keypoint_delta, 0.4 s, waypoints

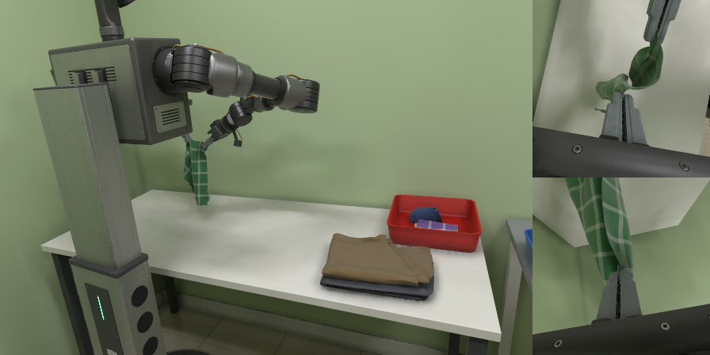R -269 301 1459, -76 58 28, -35 -1 -94, 2. L -351 285 1523, 39 91 -18, -41 0 -91, 2. Base. Camera 636, -2 30 95, 100 8 0

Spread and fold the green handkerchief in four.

R494454493539544488541544497 L493527498536473474541473481 B500500500
